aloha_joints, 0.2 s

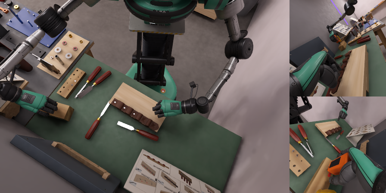R joints 42 54 -15 56 88 -100 -90, 464 -474 975, -1 0 -100, 22 98 0, 56, tips 15 3 124, 21 73 126, 4 74 126, -12 71 122, -28 68 109. L joints 34 38 -47 91 110 -53 -73, 441 18 926, 3 -50 -86, -6 86 -50, 0, tips 21 -44 81, 18 -48 125, 6 -44 74, -10 -40 66, -22 -39 60. Torso joints 343. Base. Camera 663 -55 1732, -33 2 -94, -5 100 4
[0.591, 0.659, -0.829, 1.583, 1.918, -0.929, -1.282, 0.00, 0.021, -0.044, 0.081, 0.018, -0.048, 0.125, 0.006, -0.044, 0.074, -0.010, -0.040, 0.066, -0.022, -0.039, 0.060, 0.732, 0.943, -0.267, 0.980, 1.540, -1.751, -1.577, 0.58, 0.015, 0.003, 0.124, 0.021, 0.073, 0.126, 0.004, 0.074, 0.126, -0.012, 0.071, 0.122, -0.028, 0.068, 0.109, 0.343, 0.000, 0.000, 0.000]

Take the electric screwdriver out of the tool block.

[0.592, 0.658, -0.829, 1.582, 1.918, -0.929, -1.281, 0.00, 0.021, -0.044, 0.081, 0.017, -0.048, 0.124, 0.006, -0.044, 0.074, -0.009, -0.040, 0.066, -0.022, -0.039, 0.060, 0.733, 0.942, -0.268, 0.978, 1.538, -1.750, -1.577, 0.44, 0.016, 0.018, 0.124, 0.021, 0.067, 0.124, 0.004, 0.070, 0.125, -0.012, 0.068, 0.121, -0.027, 0.070, 0.109, 0.343, 0.000, 0.000, 0.000]
